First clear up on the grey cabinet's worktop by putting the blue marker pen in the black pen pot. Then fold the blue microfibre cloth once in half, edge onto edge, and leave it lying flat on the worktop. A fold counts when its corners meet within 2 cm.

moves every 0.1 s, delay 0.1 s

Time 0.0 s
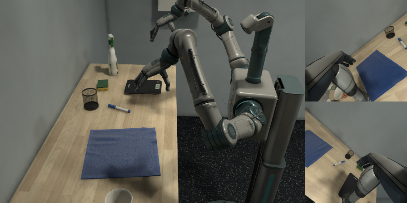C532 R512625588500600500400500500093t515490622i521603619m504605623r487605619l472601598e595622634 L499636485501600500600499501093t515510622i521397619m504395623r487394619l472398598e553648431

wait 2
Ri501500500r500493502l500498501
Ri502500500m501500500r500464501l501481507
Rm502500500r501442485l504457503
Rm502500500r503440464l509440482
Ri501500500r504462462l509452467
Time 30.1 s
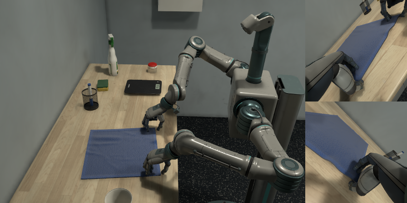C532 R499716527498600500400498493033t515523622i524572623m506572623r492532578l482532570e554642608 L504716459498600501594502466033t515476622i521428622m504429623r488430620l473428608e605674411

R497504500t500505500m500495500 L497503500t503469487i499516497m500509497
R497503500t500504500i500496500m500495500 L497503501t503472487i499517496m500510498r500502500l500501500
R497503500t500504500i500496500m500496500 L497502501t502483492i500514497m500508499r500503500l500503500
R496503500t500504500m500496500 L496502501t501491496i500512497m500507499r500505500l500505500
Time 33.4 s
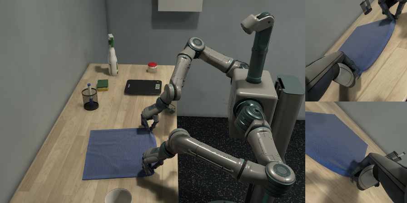C532 R495715527499600500400499493000t515539622i524552620m506553622r492529570l484530561e554642607 L500716460498600500593501464000t517448615i520440622m504446621r488447619l473445607e599678411

R506491501500503500500r500499496 L500490501500511499500i500520493m501507497
R508486501499503500500i495482491r500499496 L501486501500514500500
R510484502500504500500t505537478r500500496l500501499 L501483502500517500500t502483490
R510484502500504500500 L501483502500517500500t502482489m500508496r500501500l500501500
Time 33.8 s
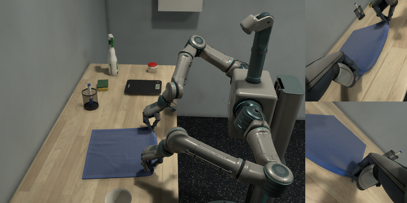C532 R498711527499600499400499498000t515539622i524552620m506551622r492528566l484530558e556638607 L500711461499600500585501448000t518448615i522440622m505446621r488447619l473445607e597678411

R508486502500503499500l500501499e505492502 L501486502500515500500i498521492m500509496
R507488502500503499500r499500498e504494502 L501488501500513500500
R506490501500503500500e504494500 L500490501500510500500t501481489r500501500l500501500
R504494500 L500494501500506499500t501479488i494521492m500508497r500503500l500503499
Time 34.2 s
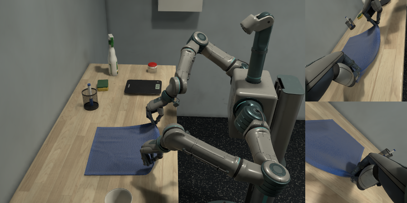C532 R501705528499600500400499503000t515539622i524552620m506551622r492529564l483531556e558634608 L500705461499600501572501430000t519448616i527442622m504449621r488448619l473446607e593677411

Lt501478487i493522491m500510497r500504500l500504499
L500500500500501500500
Lt504478486i499525490
Lm503508496
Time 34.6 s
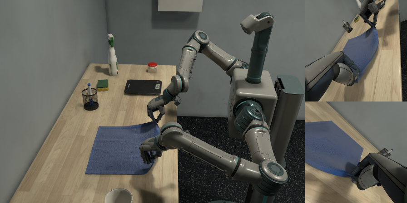C532 R502704528499600500400499504000t515539622i524552620m506551622r492528564l483531556e559634608 L500704462500600501569501427000t516447616i521439622m502451622r488451619l473449606e593676411

hold
hold
hold
R499499500 L499499500500499500500
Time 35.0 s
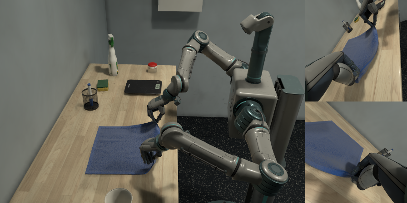C532 R502704528499600500400499504000t515539622i524552620m506551622r492528564l483531556e559634608 L500704462499600501569501428000t518447617i520439622m505449623r488452619l473450606e593676411

R493496501500500501500 L493496500500496501500
R485491501500500502500 L485491500501493502500
R475486501500500504500 L477486500503489503500
R468483501500500505500e496503495 L470483501504486504500
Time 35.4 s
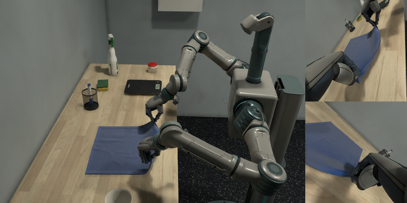C532 R497701528497600500400497504000t515539622i524552620m506551622r492528564l483531556e558634607 L496701462498600502574503433000t518447617i520439622m505449623r488452619l473450606e589675411

R464482502501500505500e494506494 L465482501503485504500
R464484502501500504500e493507492 L463483501502487504500
R469488501500500503500e494507492 L467487501502492503500
R475492500e495506493 L474492501501496502500
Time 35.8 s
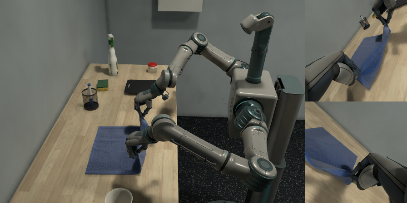C532 R482694529491600501400491504000t515539622i524552620m506551622r492528564l483531556e555637603 L481694462492600505586510449000t518447617i520439622m505449623r488452619l473450606e579671413

R486497500 L487497501
L496499500
hold
hold
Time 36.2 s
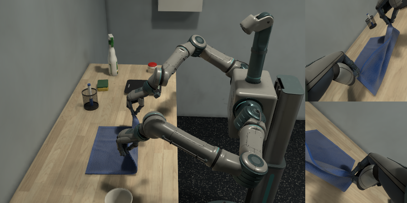C532 R477693529490600501401490504000t515539622i524552620m506551622r492528564l483531556e555638602 L475693462491599505587511451000t518447617i520439622m505449623r488452619l473450606e576670414

R500500500500500501500
hold
hold
hold
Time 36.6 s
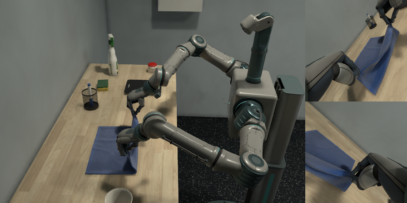C532 R477693529489599501401489504000t515539622i524552620m506551622r492528564l483531556e555638602 L475693462491599505586511451000t518447617i520439622m505449623r488452619l473450606e577670414

hold
hold
hold
R492497500 L492497500
R482495500500500501500 L483495501501500501500
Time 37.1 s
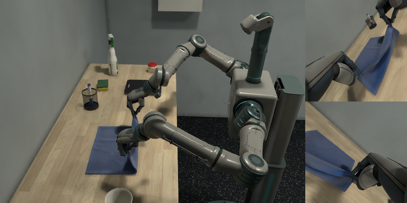C532 R476692529489599501401489504000t515539622i524552620m506551622r492528564l483531556e554638602 L474692462490599505586511451000t518447617i520439622m505449623r488452619l473450606e576669414

R472494499500499502500 L475495501
R467496500500499503500e491513488 L470498500501500502500
R466500500499499503500e490516487 L468502500501501503500
R466505500499499503500e490517485 L469508500502500503500
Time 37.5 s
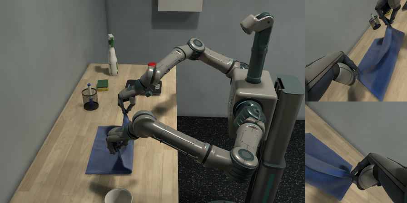C532 R463691529486599500401486502000t515539622i524552620m506551622r492528564l483531556e551643596 L462691462488599507586514450000t518447617i520439622m505449623r488452619l473450606e567666418

R468512500500498503500e491518485 L471514500
R471519499500498503500e491520485 L474519499501500502500
R474524499e493521486 L477524500
R478527500499500502500e493520486 L480526500
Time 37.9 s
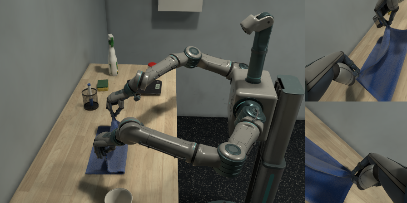C532 R450698529484599500401484500000t515539622i524553621m506551622r492528564l483531556e547651589 L451699462486599509585516451000t518447617i520439622m505449623r488452619l473450606e559666422

R482526500e495519488 L484524500500500501500
R486522500500500502500 L488520500
R490517499 L491516500
R493512500 L494511500
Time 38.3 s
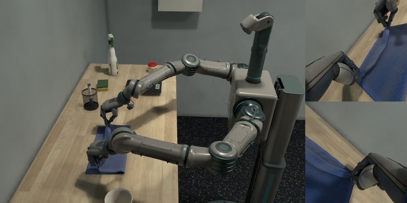C532 R443708529482598500402482500000t515540622i524553621m506551622r492528564l483531556e545658584 L445708462485599509585517451000t518447617i520439622m505449623r488452619l473450606e555667424

L497506500
R499502500
hold
hold
hold
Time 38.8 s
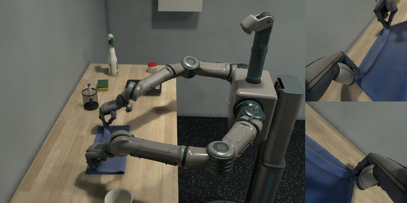C532 R443710529482598500402482500000t515540622i524553621m506551622r492528564l483531556e545659583 L444710462485599509585517451000t518447617i520439622m505449623r488452619l473450606e554667425

R495499500 L493499500
R491499500 L487499500
R490501499 L486500500
R491501500 L488501500
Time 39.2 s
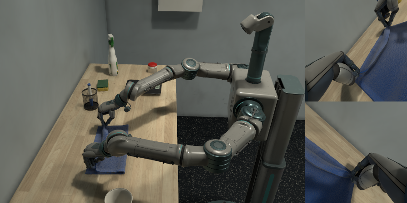C532 R440710529482598500402482501000t515540622i524553621m506551622r492528564l483531556e545662579 L440710462485599509585517451000t518447617i520439622m505449623r488452619l473450606e551667428

R495500500 L493500500
L498500500
hold
hold
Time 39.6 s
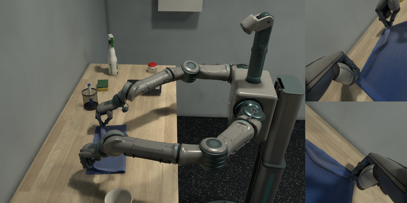C532 R438710529482598500402482500000t515540622i524553621m506551622r492528564l483531556e545663577 L438710462485599509585517451000t518447617i520439622m505449623r488452619l473450606e549667429

hold
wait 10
L500499500
L500494499
L499488498
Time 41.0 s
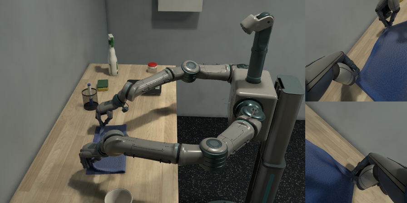C532 R438710529482598500402482501000t515540622i524553621m506551622r492528564l483531556e545663577 L438709462485599509585517451000t518447617i520439622m505449623r488452619l473450606e549667429

L499483497
L498483496
L495495495
L491509495
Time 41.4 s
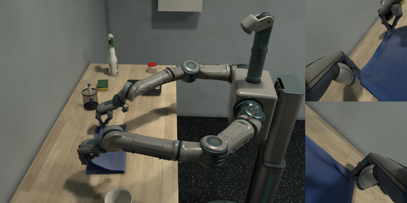C532 R439709529482598500402482501000t515540622i524553621m506551622r492528564l483531556e545663577 L437703460485598509585517451000t518447617i520439622m505449623r488452619l473450606e548665430

L491518496
L494520498
L496517498
L498512499
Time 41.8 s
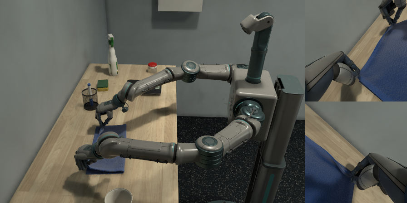C532 R438710529482598500402482501000t515540622i524553621m506551622r492528564l483531556e545663577 L434711459485599509585517451000t518447617i520439622m505449623r488452619l473450606e546668432

L499507499
hold
hold
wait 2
Rt505532482i496484493m499486492r500501500l500500502 Lt502482488i500523492m500507496r499498500l499498501
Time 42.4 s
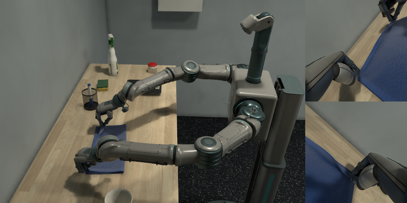C532 R438710529482598500402482501000t515540622i524553621m506551622r492528564l483531556e545663577 L434713459485599509585517451000t518447617i520439622m505449623r488452619l473450606e546668432

Rt502516492i499496498m500498497r500501505l501499505 Lt499499498i500511497m499497499r499493501l498492502
Rt500495499i500510502m501512500r500501506l500500509 Lt497519504i500497500m499488501r500485501l499486502
Rt500487500i501515502m501517501r499502511l500502512 Lt497526506i499492501m499484501r500485500l500484501
Rt499484501i500515502m500516501 Lt497528506i500492501m500483501l501491500
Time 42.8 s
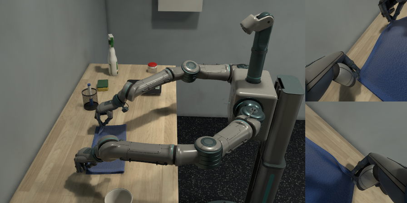C532 R438710529482598500402482501010t515536621i524561622m506561622r492530572l482531564e545663577 L434713459485599509585517451007t516461620i521437623m504439623r487438620l471436608e546668432

Rt500489501i500508501m500508501r499501506 Lt499515502m500491500r500493499l501495500
Rt500497500i500502500m500502500 Lt500504500i500498500m500497500l501497500
Ri500499500m500499500l500500502 Lm500501500
Rt500501500 Ll500498500
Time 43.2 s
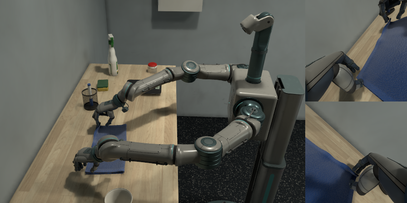C532 R438710529482598500402482500027t515527622i524568623m506569623r491531579l482532570e545663577 L434713459485599509585517451027t515474622i521432623m504432623r487432619l473430608e546668432

Lt500499500l500498500
R497500500500500502500 L499500501
R491499500500500506500 L496499503
R487499500500500510500 L494498504
R486499500500500511500 L494497503
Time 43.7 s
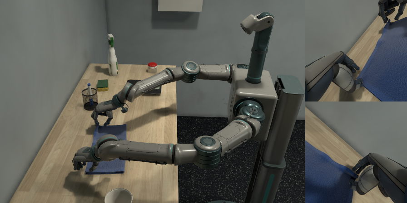C532 R435709529474596500404474501026t515527622i524568623m506568623r491531579l482532570e545663577 L432712460485599509585517451026t515473622i521432623m504432623r487431619l473428608e544668434

R486499500500500511500 L495495503
R486499500500500511500 L495493503
R488496500500500509500 L496490502
R491490501 L497487502
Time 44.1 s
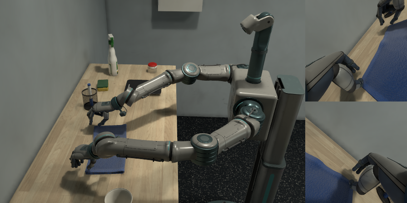C532 R429708529460591500409460500026t515527622i524568623m506568623r491531579l482532570e545665574 L430709461485599509585517451026t515473622i521432623m504432623r487431619l473428608e542667436

R495482500 L499482500
R499476500 L501477499
R505472503e500485513 L506472497
R513469508 L513469493
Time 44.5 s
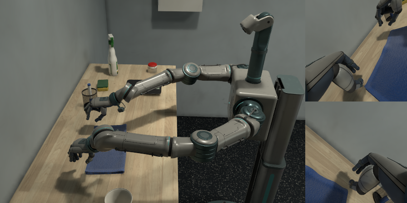C532 R428699529459591500409459500026t515527622i524568623m506568623r491531579l482532570e546661575 L431700461485598509585517451026t515473622i521432623m504432623r487431619l473428608e543663436

R521470513 L521471488
R529477517 L529477484
R534483519 L533483480
R535486519 L534486479
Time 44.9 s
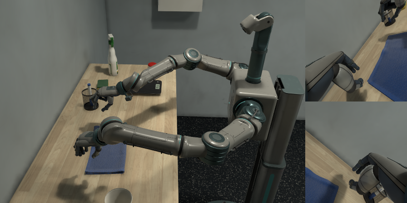C532 R439688536458591500409458501026t515527622i524568623m506568623r491531579l482532570e549647593 L442689454485598508585518451026t515473622i521432623m504432623r487431619l473428608e553661427

R535488519e516479539 L534487480
R535488520 L534487480
R531489518 L530489483
R524491514 L523491486
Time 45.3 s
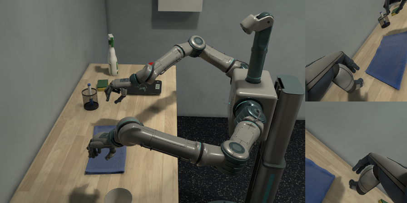C532 R453682544458591500409458501026t515527622i524568623m506568623r491531579l482532570e556638608 L456684446484598509585518451026t515473622i521432623m504432623r487431619l473428608e565664419

R514496509 L514495491
R505500504 L505498496
R500501501
hold
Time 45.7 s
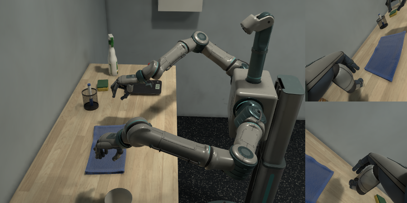C532 R457681546459591500409459501026t515527622i524568623m506568623r491531579l482532570e559636612 L460683444485598509585517451026t515473622i521432623m504432623r487431619l473428608e568665417

L500500500
hold
hold
hold
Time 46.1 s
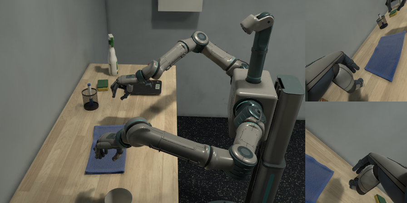C532 R457681546459591500409459501026t515527622i524568623m506568623r491531579l482532570e559636611 L460682444485598509585517451026t515473622i521432623m504432623r487431619l473428608e568665417

hold
hold
hold
hold
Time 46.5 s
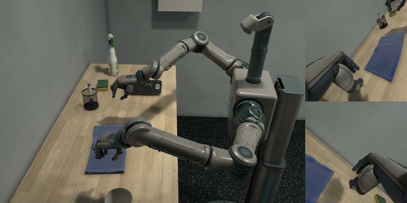C532 R457681547459591500409459501026t515527622i524568623m506568623r491531579l482532570e559636611 L460683444485598509585517451026t515473622i521432623m504432623r487431619l473428608e568665417

hold
hold
hold
hold
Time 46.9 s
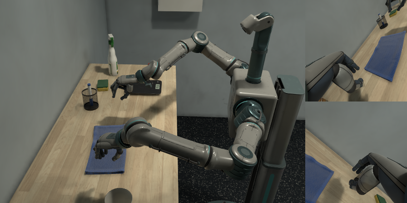C532 R457681546459591500409459501026t515527622i524568623m506568623r491531579l482532570e559636611 L460683444485598509585517451026t515473622i521432623m504432623r487431619l473428608e568665417

done
